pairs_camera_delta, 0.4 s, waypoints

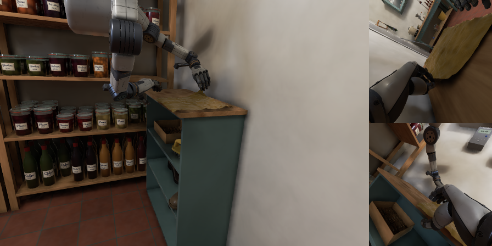R -156 -128 939, 34 44 83, 37 -87 31, 60, tips 15 9 124, 21 84 125, 4 85 126, -13 84 122, -28 86 109. L 92 -185 1078, 29 95 8, -9 -6 99, 0, tips 16 -48 124, 21 -61 125, 4 -48 125, -13 -50 122, -28 -52 110. Camera 982, 6 -96 -29

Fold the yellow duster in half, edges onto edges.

R: position x=-1 y=+3 z=+51 rotation rx=+4.1 ry=+5.4 rz=-1.3 thumb thumb_x=+0 thumb_y=+0 thumb_z=+0 index index_x=+0 index_y=+0 index_z=+0 middle middle_x=+0 middle_y=+0 middle_z=+0 ring ring_x=+0 ring_y=+0 ring_z=+0 little little_x=+0 little_y=+0 little_z=+0 | L: position x=-1 y=+0 z=+0 rotation rx=-0.3 ry=-0.5 rz=-0.3 grip=+1 thumb thumb_x=+0 thumb_y=-8 thumb_z=-3 index index_x=+0 index_y=+3 index_z=-1 middle middle_x=+0 middle_y=+2 middle_z=-1 ring ring_x=+0 ring_y=+0 ring_z=+0 little little_x=+0 little_y=+0 little_z=+0
